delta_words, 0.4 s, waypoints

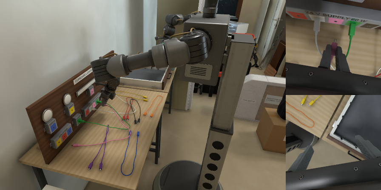R 153 470 1477, -23 97 -11, -45 -1 89, 101. L -253 644 1041, -40 90 16, 36 0 93, 12. Base. Camera 1572, 0 49 87, 100 0 0

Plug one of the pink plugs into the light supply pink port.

R right 0 L left 29 down 13 away 8 ccw 6 close 12 B500500500
